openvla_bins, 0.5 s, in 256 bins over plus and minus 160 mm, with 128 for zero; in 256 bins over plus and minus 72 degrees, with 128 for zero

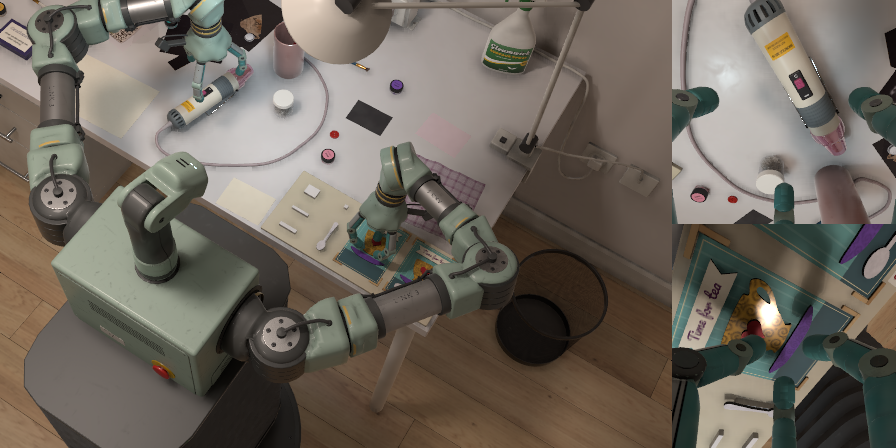R 73 40 1836, -20 62 76, -50 60 -62, 33, tips 0 -24 147, 21 12 147, -21 12 147. L -264 -314 1890, -7 47 88, -68 -67 30, 105, tips 0 61 147, 53 -30 147, -53 -30 146. Base. Camera 1678, 8 -47 -88

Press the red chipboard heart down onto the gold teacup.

128 131 133 128 128 128 60 128 128 128 128 128 128 128 128 128 128 128 128 128 128 128 188 128 128 128 128 128 128 128 128 128 128 128 128
